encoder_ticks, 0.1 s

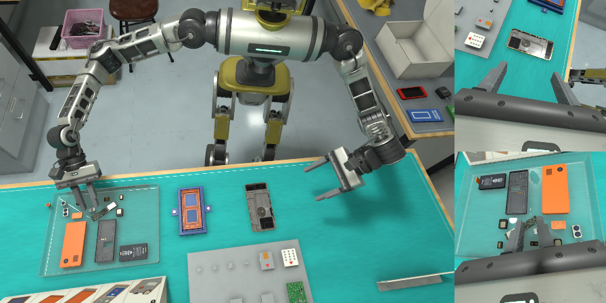R joints 17 70 -19 79 -82 46 -38, 524 -483 55, 67 27 -69, 38 -93 0, 24. L joints 26 37 -9 115 -100 93 -34, 429 166 135, 20 -67 -71, -96 -29 0, 80. Torso joints 368. Base. Camera 738 -104 840, -48 2 -88, -7 100 6
2246,2848,1833,2949,1112,2573,1621,24,2341,2472,1951,3355,915,3107,1661,80,368,0,0,2048

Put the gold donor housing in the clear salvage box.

2245,2885,1809,3059,1044,2546,1766,24,2341,2472,1951,3355,915,3107,1661,80,368,0,0,2048
